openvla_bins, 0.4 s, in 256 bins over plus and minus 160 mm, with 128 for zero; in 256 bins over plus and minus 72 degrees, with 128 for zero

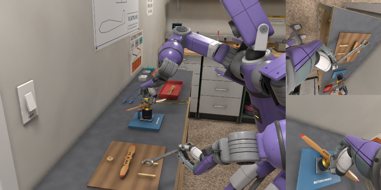R 22 41 1273, -1 94 35, -73 -25 64, 10, tips 17 29 106, 18 62 108, 7 45 63, -10 43 56. L 119 167 800, -53 -30 79, 1 -94 -35, 0, tips 16 -40 124, 24 -54 125, 6 -53 124, -10 -38 58. Base. Camera 583, 1 -94 -35

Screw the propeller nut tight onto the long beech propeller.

127 128 128 129 52 100 22 128 129 128 128 128 128 128 127 135 128 127 134 128 128 128 128 128 128 0 128 128 128 128 128 128 128 128 128 128 128 128 128 128 128
